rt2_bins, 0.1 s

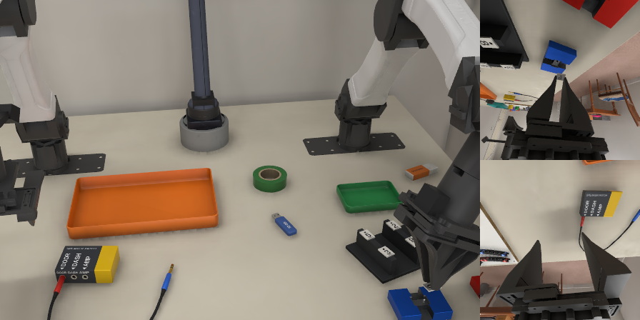R 399 -295 121, 2 -3 -100, -8 100 -3, 75. L 522 260 58, 14 -46 -88, 98 21 4, 13. Camera 1037 -56 568, -85 11 -51, 13 99 -1

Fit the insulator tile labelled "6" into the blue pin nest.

0 128 128 128 128 128 128 0 128 126 125 128 129 116 220
